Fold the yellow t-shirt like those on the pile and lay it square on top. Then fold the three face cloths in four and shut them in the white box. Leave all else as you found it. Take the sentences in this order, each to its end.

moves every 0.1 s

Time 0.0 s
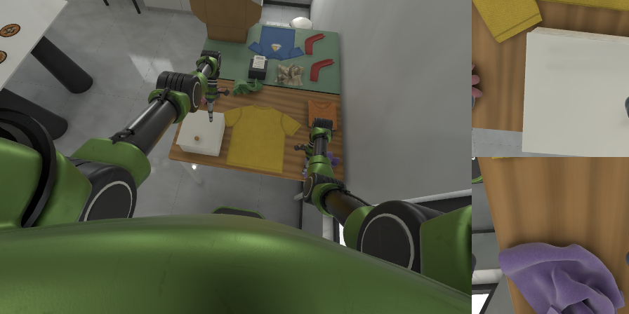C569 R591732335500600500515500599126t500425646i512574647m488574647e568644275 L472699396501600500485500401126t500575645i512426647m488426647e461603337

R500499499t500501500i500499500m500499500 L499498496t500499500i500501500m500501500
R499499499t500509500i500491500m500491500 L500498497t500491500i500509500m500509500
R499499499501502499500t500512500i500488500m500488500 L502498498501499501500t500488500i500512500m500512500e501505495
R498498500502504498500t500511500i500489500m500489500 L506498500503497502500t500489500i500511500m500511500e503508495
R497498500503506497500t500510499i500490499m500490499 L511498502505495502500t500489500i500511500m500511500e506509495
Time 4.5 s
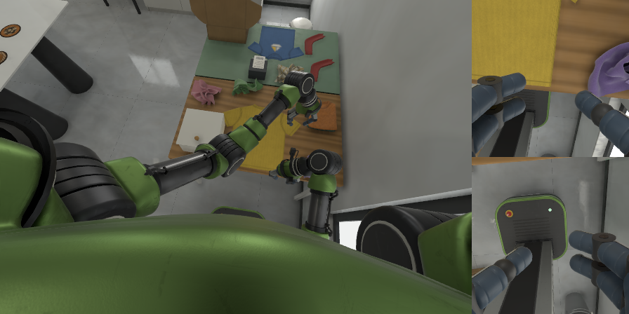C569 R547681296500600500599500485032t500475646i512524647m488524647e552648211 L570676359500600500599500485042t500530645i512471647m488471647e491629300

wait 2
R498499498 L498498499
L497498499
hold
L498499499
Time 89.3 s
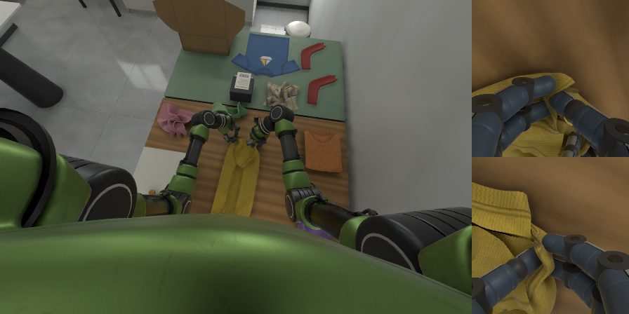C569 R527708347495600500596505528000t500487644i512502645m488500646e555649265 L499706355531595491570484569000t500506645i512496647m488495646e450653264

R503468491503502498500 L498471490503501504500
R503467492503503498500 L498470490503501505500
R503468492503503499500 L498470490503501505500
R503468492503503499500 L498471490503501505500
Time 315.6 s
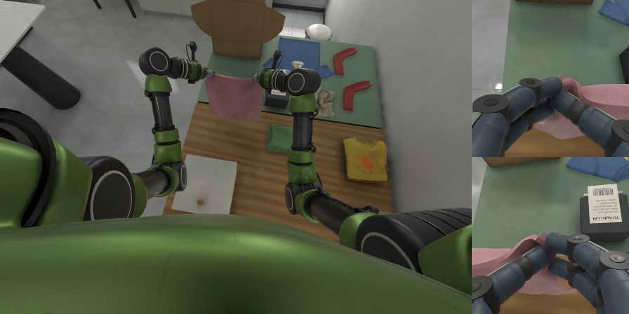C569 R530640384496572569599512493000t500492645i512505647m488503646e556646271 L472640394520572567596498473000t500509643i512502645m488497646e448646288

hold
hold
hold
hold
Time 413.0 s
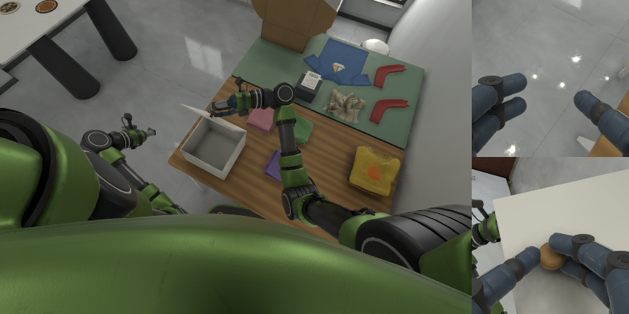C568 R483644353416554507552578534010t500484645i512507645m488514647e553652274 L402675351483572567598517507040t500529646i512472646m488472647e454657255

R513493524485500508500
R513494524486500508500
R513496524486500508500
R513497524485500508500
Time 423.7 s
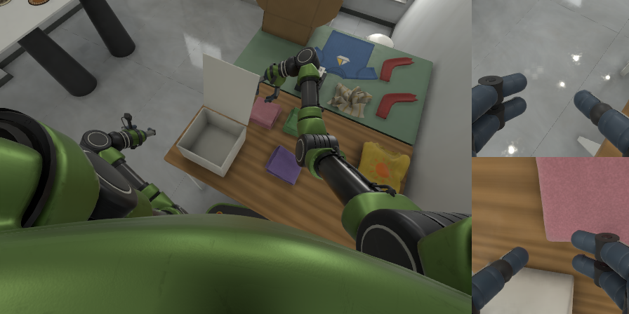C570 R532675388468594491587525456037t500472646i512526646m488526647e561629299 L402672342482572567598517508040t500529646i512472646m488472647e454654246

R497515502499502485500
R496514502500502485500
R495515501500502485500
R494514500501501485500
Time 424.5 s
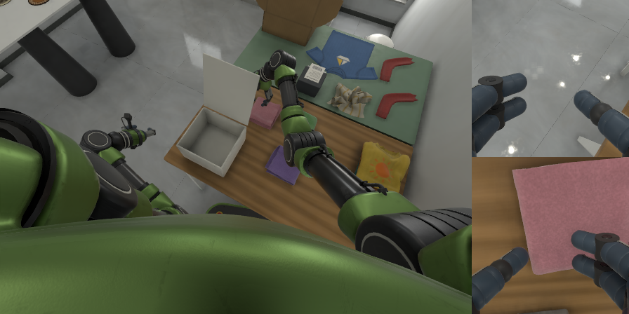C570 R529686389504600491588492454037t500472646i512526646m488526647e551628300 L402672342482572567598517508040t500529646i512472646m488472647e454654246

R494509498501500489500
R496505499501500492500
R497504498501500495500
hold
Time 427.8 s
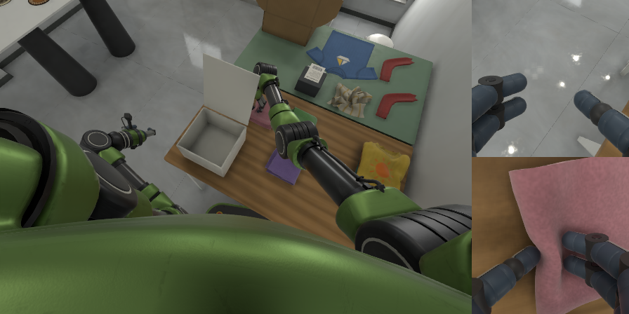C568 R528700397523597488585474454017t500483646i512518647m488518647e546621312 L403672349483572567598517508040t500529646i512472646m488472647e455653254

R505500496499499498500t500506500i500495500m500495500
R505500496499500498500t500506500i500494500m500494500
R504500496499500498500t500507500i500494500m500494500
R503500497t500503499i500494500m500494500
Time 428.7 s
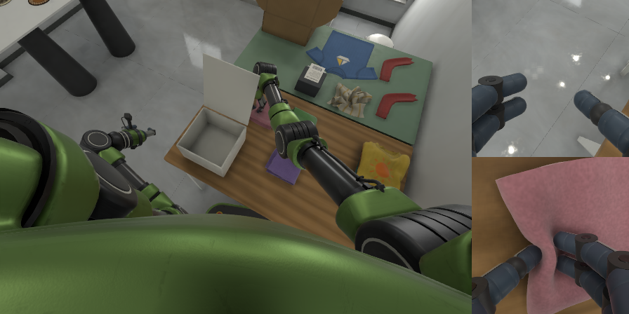C570 R529700389526596487585471455009t500485647i512511647m488511648e545622305 L402672342483572567598517508040t500529646i512472646m488472647e454654246

Rt500534480i500475487m500475486
Rt500535478i500473486m500474485
Rm500474486
hold
Ri500475487m500475487
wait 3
R502499497
R504497496
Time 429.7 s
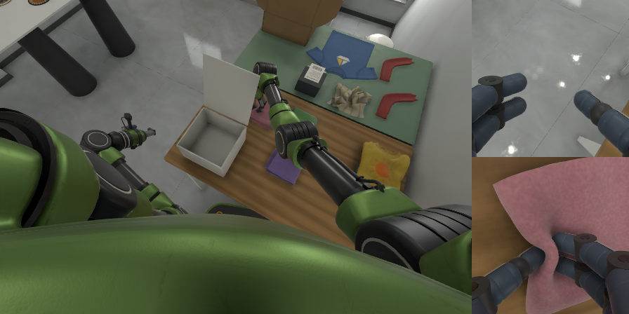C568 R530699396526596487585471455005t500488646i512510646m488509646e546621312 L403672350483572567598517508040t500529646i512472646m488472647e455653254

R507493495500500501500
R509489494
R513483492501500502500
R515479491501500502500
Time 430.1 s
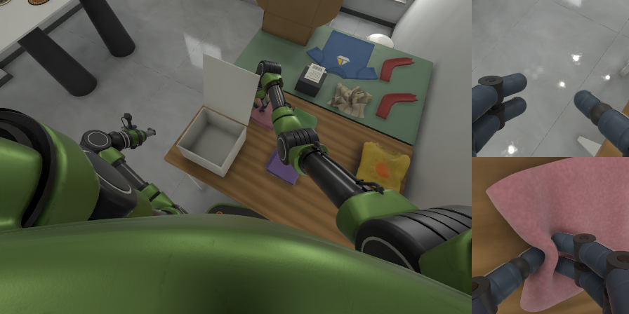C568 R533695394525596488585473455004t500488646i512509646m488509646e548625309 L403672349483573567598517508040t500529646i512472646m488472647e455653253

R517476490502500503500
R517475489502500503500
R517476489502500504500
R516475489501500504500
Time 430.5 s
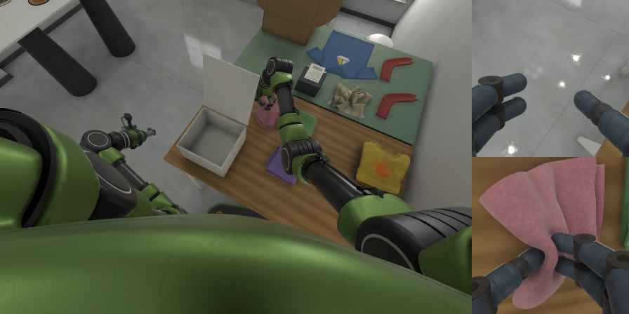C570 R538687383520597490586477455004t500488646i512509646m488509646e551632295 L402672342483572567598517508040t500529646i512472646m488472647e454654246

R516475490502500505500
R516474490502500505500
R515474489502500505500
R514474489502500505500
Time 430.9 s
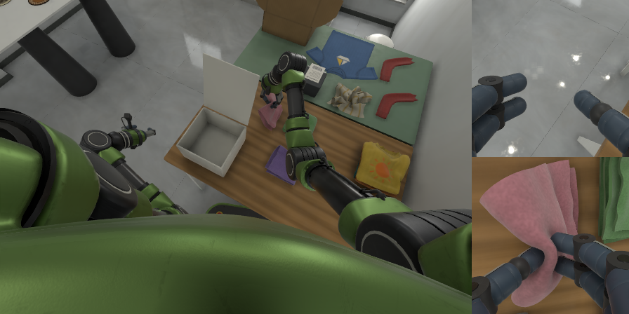C570 R543678380514599493587484454004t500488646i512509646m488509646e554636291 L402672342483572567598517508040t500529646i512472646m488472647e454654246

R512473489502500505500
R511473490502501505500
R508472489502501504500
R507473489502500504500
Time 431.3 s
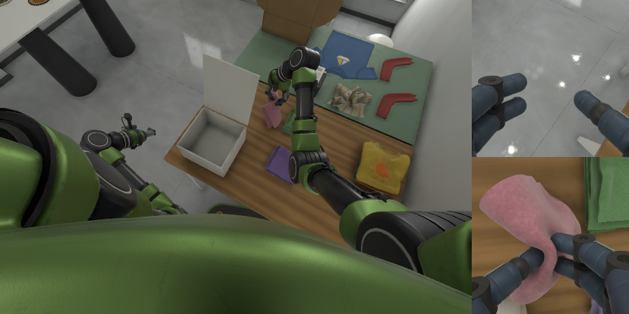C570 R546669377509600496588490453004t500488646i512508646m488508646e557638289 L402672342483572567598517508040t500529646i512472646m488472647e454654246

R505476489502500504500
R504480491502500504500
R502485493
R502490496
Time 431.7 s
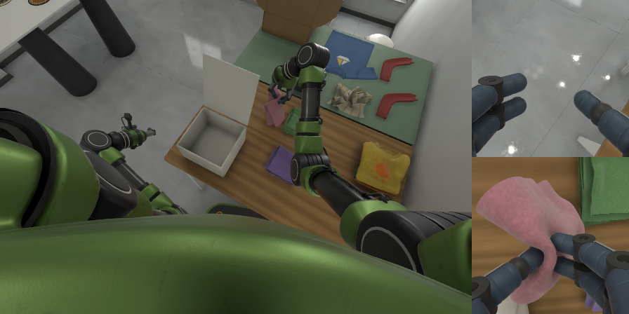C570 R547662374505600498588495453004t500488646i512508646m488508646e558639287 L402672342483572567598517508040t500529646i512472646m488472647e454654246

R501494497
hold
hold
hold
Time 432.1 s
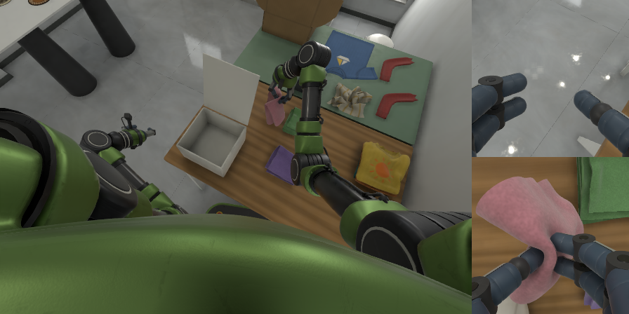C570 R547661374505600497588494453004t500488646i512508646m488508646e559639287 L402672342483572567598517508040t500529646i512472646m488472647e454654246

hold
hold
hold
hold
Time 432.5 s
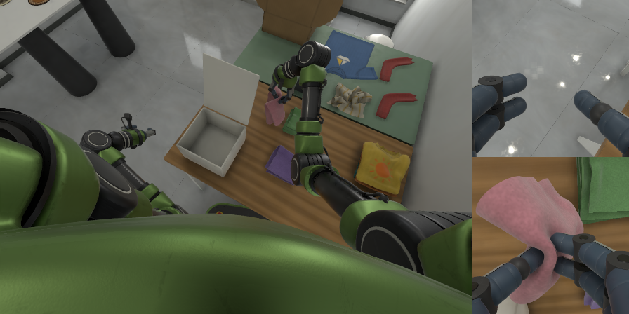C570 R547661374505600497588494453004t500488646i512508646m488508646e559639287 L402672342482572567598517508040t500529646i512472646m488472647e454654246

hold
hold
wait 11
R500499496501500501500
R500498492
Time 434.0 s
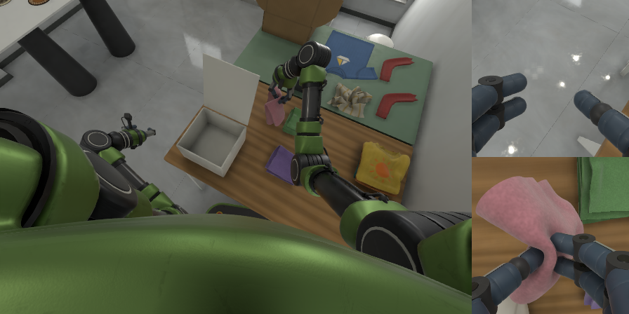C570 R547661373505600498588495453004t500488646i512508646m488508646e559639287 L402672342483572567598517508040t500529646i512472646m488472647e454654246

R500496485502500501500
R500493477502500502500
R499490468503500502500
R497488462504500503500
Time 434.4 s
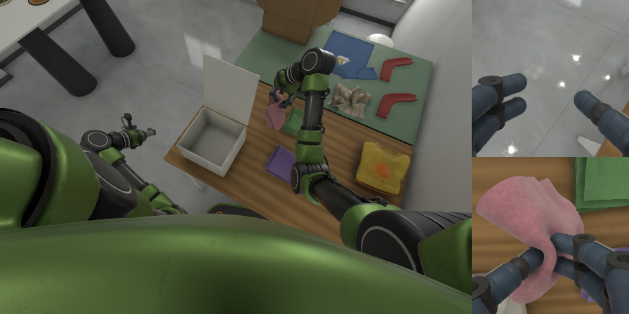C570 R547659365503600501588498453004t500488646i512508646m488508646e559642281 L402672342483572567598517508040t500529646i512472646m488472647e454654246

R494487460504500503500
R492486460504500503500
R488484462504500503500
R485483463505500503500
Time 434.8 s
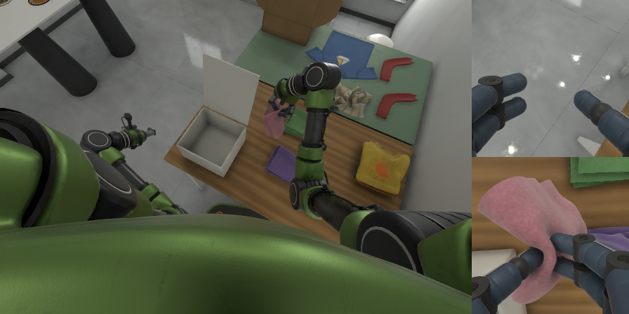C570 R543654352499600507588504453004t500487646i512508645m488508646e558648270 L402672342482572567598517508040t500529646i512472646m488472647e454654247

R482482464505499504500
R481481465505499504500
R480480466505499504500
R480480467505500504500
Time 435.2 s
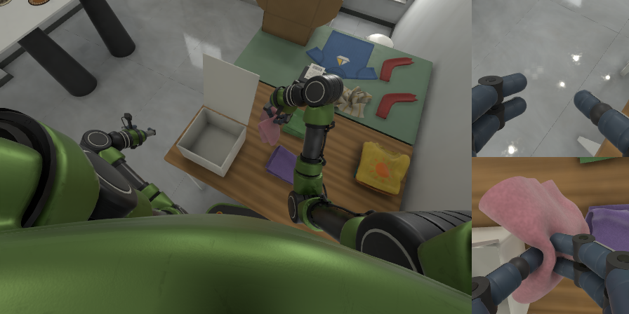C570 R536647340495599514589511455003t500487646i512508645m488508645e557651261 L402672342482572567598517508040t500529646i512472646m488472647e454654247

R479480468505500504500
R478480469504500503500
R475480472502500502500
R471481476499500502500
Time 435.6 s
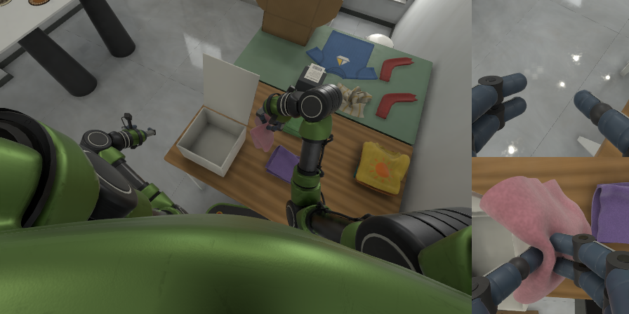C570 R528640330492598518588515455003t500487646i512508645m488508645e556652255 L402672343482572567598517508040t500529646i512472646m488472647e454654247

R466481481
R462482484498500502500
R461486488497500501500
R460490491496500500500
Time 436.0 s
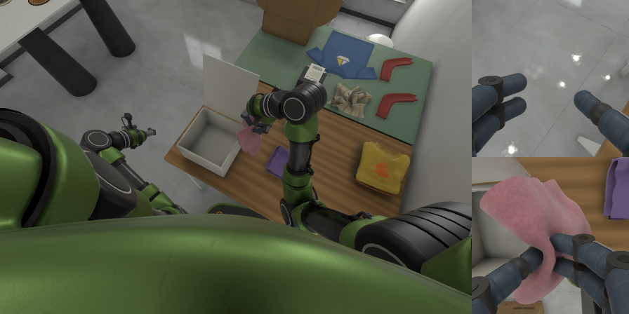C570 R515635325491599515588515455003t500487646i512508645m488508645e551651258 L402672343482572567598517508040t500529646i512472646m488472647e454654247

R459493496495500499500
R457495500494500498500
R459499505493500496500
R462502507492500495500
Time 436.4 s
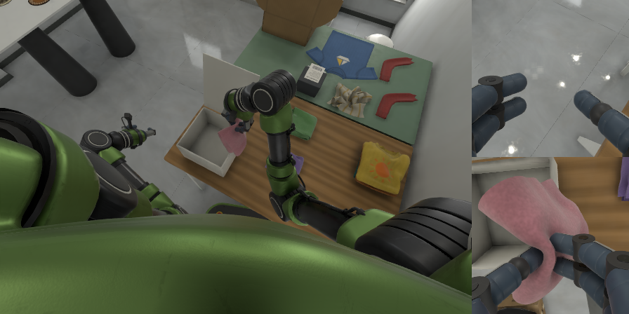C570 R500634325495600507588507454003t500487646i512508645m488508645e543648265 L402672343482572567598517508040t500529646i512472646m488472647e454654247

R468506508493500494500
R475508507494500494500
R484508505496500495500
R491506503497500497500
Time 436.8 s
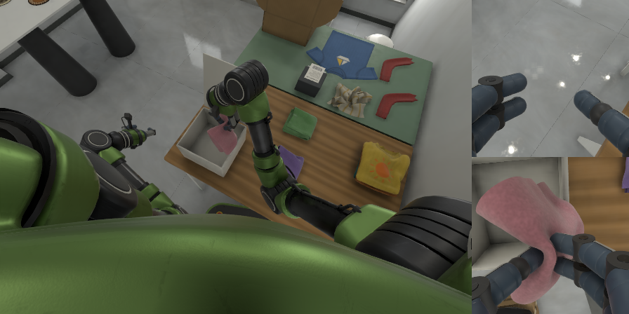C568 R493636335503600499588497453004t500488646i512508645m488508646e538644278 L403672350483573567598517508040t500529646i512472646m488472647e456653254

hold
R499501500
hold
hold
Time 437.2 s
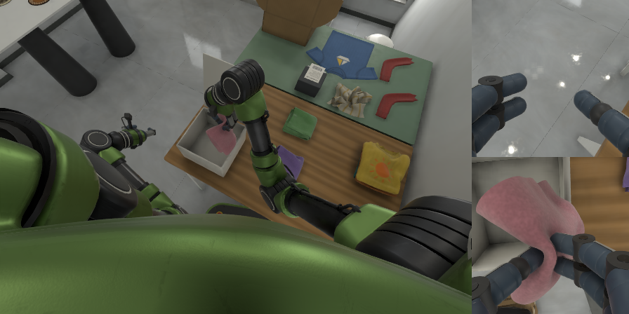C570 R491637328503600499589497454004t500488646i512508646m488508646e536644271 L402672342483572567598517508040t500529646i512472646m488472647e454654247

hold
hold
hold
hold
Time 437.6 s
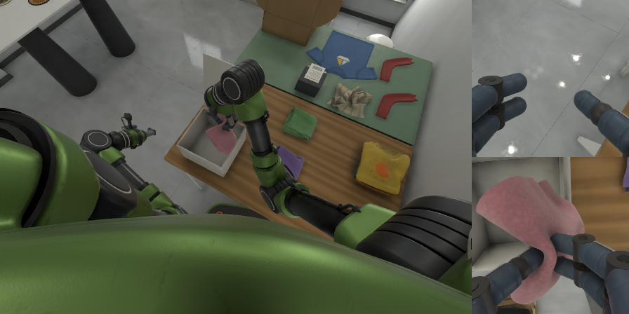C568 R492637335503600499589497454004t500488646i512508646m488508646e537644278 L403672350483572567598517508040t500529646i512472646m488472647e455653254

hold
R500500499
R498502500
R495505502
R492508504
R491512505
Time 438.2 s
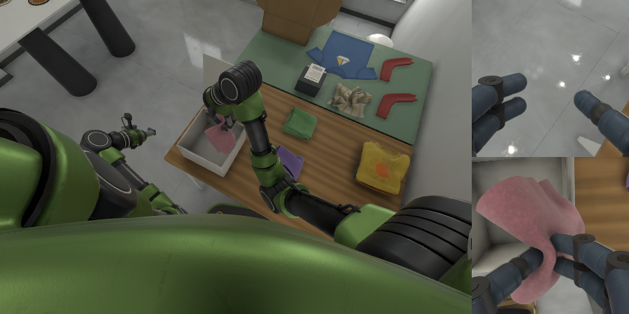C570 R489639329503600499588497454004t500488646i512508646m488508646e535644271 L402672342483572567598517508040t500529646i512472646m488472647e454654247

R491516505
R493519504500500499500
R495522502499500497500
R497523501498500496500
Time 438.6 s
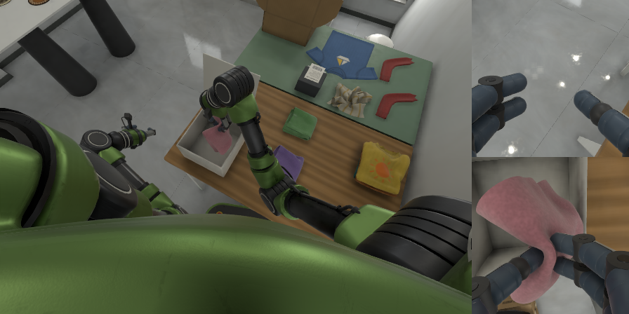C568 R488645338505600498588495454004t500488646i512508646m488508646e537644277 L403672350483572567598517508040t500529646i512472646m488472647e455653254

R498525501498500496500
R499525501498500496500
R500525500497500495500
R501524500497500494500
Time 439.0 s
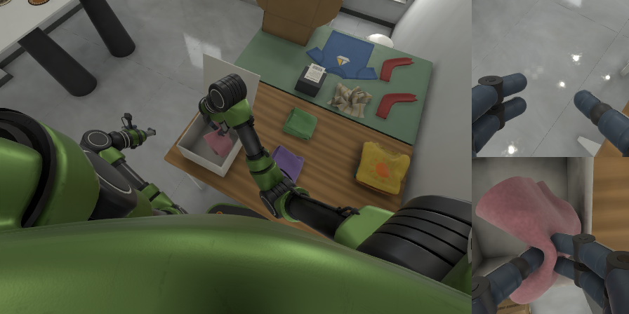C568 R487654339510599495588488454004t500488646i512508646m488508646e537645275 L403672350483572567598517508040t500529646i512472646m488472647e456653254

R501524499497500493500
R501524499497500493500
R500523500497500494500
R498523501
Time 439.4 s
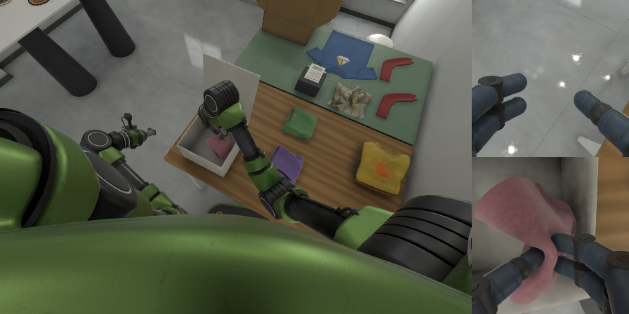C568 R487663339519598490587479455004t500488646i512508646m488509646e536645274 L403672350483572567598517508040t500529646i512472646m488472647e456653254

R494522502
R491521504501500501500
R488518505502500503500
R487517506503500505500
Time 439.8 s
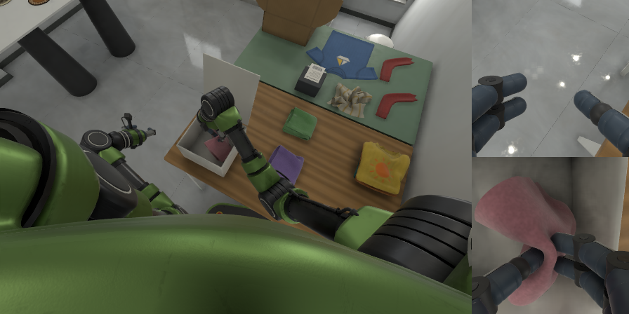C568 R484670341519598490587479455004t500488646i512508646m488509646e536645274 L403672350483572567598517508040t500529646i512472646m488472647e455653254

R486517507503500505500
R487518507503500506500
R488518506503500506500
R490516504503500506500
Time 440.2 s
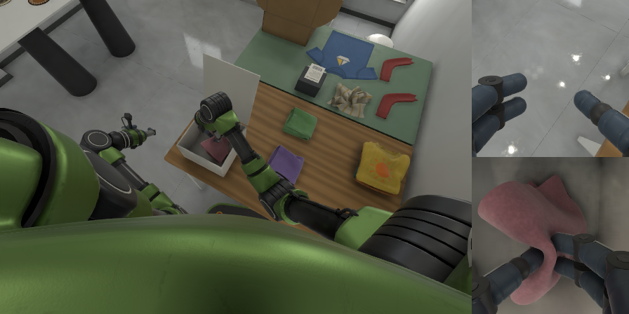C568 R479677343512599493588486454004t500488646i512508646m488509646e537646273 L403672350483572567598517508040t500529646i512472646m488472647e456653254

R493513503503501505500
R495509502
R497506501
R498503500501500501500
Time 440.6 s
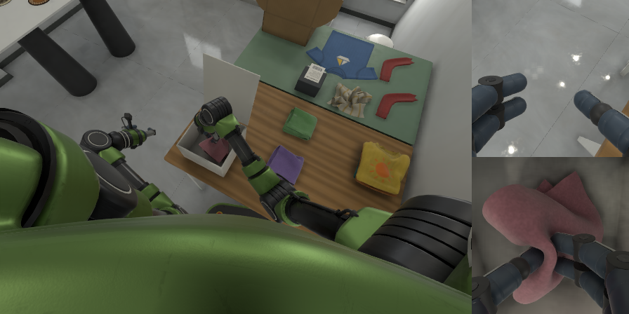C568 R477681345508600496588490453004t500488646i512508646m488508646e537646272 L403672350483572567598517508040t500529646i512472646m488472647e455653254

hold
hold
hold
R500499500500500501500
R499500501
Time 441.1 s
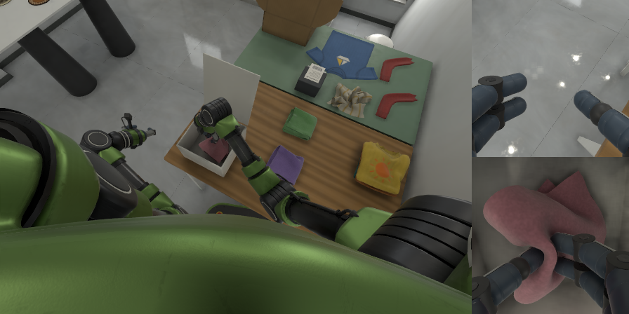C568 R476681345508600496588491453004t500488646i512508646m488508646e537646272 L403672350483572567598517508040t500529646i512472646m488472647e456653254

R496502502501500502500
R493503503502500503500
R491505503502500504500
R491507504502500504500
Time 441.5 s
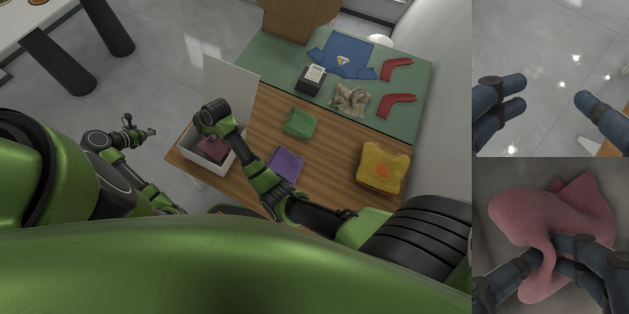C568 R474683346505600497588494453004t500488646i512508646m488508646e537646272 L403672350483572567598517508040t500529646i512472646m488472647e456653254

R492510504503500505500
R492511504503500506500
R494512503504500506500
R496512502504500506500
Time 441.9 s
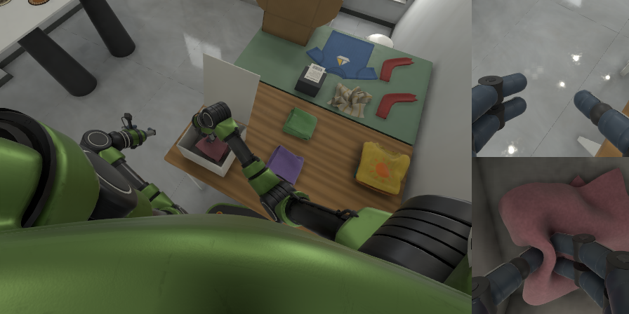C568 R471686348499600500588501453003t500488646i512508646m488508646e538646271 L403672350483572567598517508040t500529646i512472646m488472647e456653254

R498514500504500506500
R500515499503500506500
R500514499503500506500
R501512499502500505500
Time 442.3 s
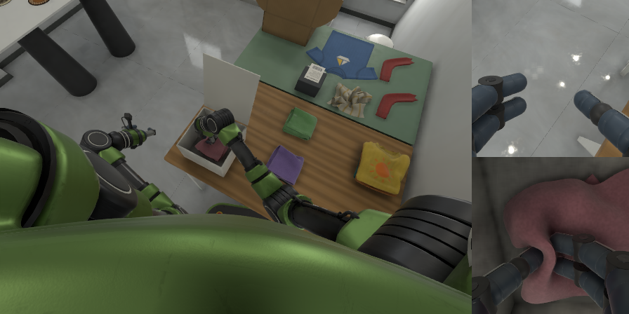C568 R470692348492600504588509454003t500488646i512508645m488508646e540648268 L403672350483572567598517508040t500529646i512472646m488472647e456653254

R501509499
R501506499501500502500
R500503499
hold
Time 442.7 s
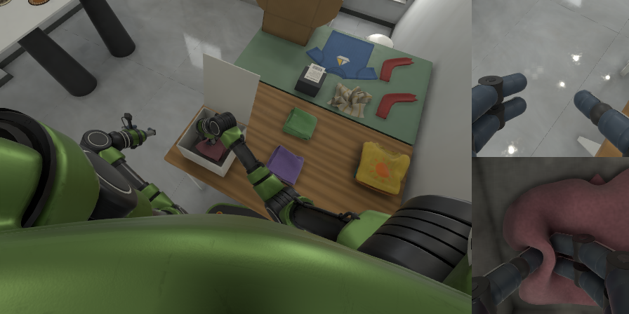C570 R468695341489599506588512454003t500487646i512508645m488508646e540649260 L402672343483572567598517508040t500529646i512472646m488472647e454654247

hold
hold
Rt500532482i500513501
hold
Ri500514501
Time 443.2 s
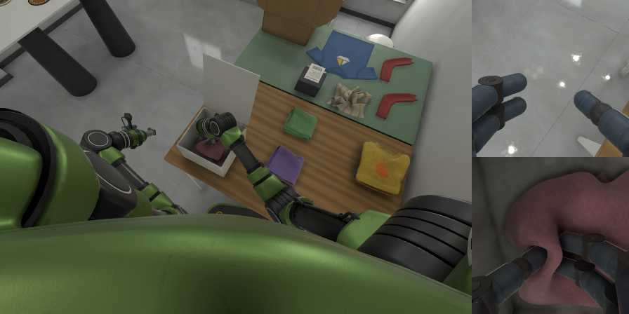C570 R468695341489599506588512454006t500491645i512517645m488509646e540649260 L402672343483572567598517508040t500529646i512472646m488472647e454654247

Ri500509501
hold
hold
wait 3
R502499499
